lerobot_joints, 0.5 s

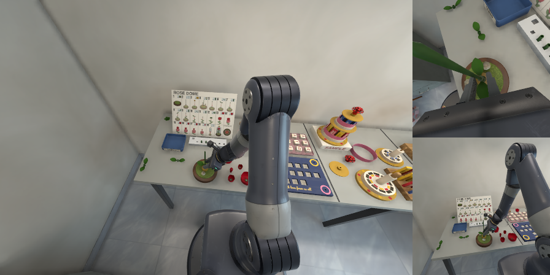R joints -12 45 114 79 33 -142, 402 200 83, 8 57 -82, 99 -15 -1, 25. Torso joints 538. Base. Head 6 50. Camera 17 161 779, 63 6 -77, 10 -100 0
{"j1.pos": -12.5, "j2.pos": 45.4, "j3.pos": 113.5, "j4.pos": 79.2, "j5.pos": 33.4, "j6.pos": -141.8, "grip.pos": 22, "t1.pos": 537.8, "forward.pos": 0.0, "left.pos": 0.0, "turn_left.pos": 0.0, "pan.pos": 5.7, "tilt.pos": 50.3}

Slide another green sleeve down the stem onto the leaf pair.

{"j1.pos": -9.8, "j2.pos": 40.7, "j3.pos": 114.8, "j4.pos": 71.8, "j5.pos": 35.1, "j6.pos": -136.2, "grip.pos": 22, "t1.pos": 537.9, "forward.pos": 0.0, "left.pos": 0.0, "turn_left.pos": 0.0, "pan.pos": 5.7, "tilt.pos": 50.3}
